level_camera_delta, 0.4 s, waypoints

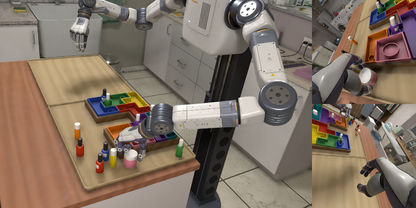R -299 517 1393, 0 100 0, -14 0 -99, 28, tips 15 25 124, 24 69 125, 6 69 125, -10 40 66, -21 39 60. L -7 661 800, 0 100 -1, 86 0 -51, 57, tips 15 -11 124, 24 -83 126, 6 -83 125, -10 -40 66, -21 -39 59. Base. Camera 715, 6 49 87, 99 -12 0

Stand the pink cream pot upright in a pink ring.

R500500500500500500501t500500500i500500500m500500500r500500500l500500500 L500500500500500500486t500492500i500509500m500508500r500500500l499500499
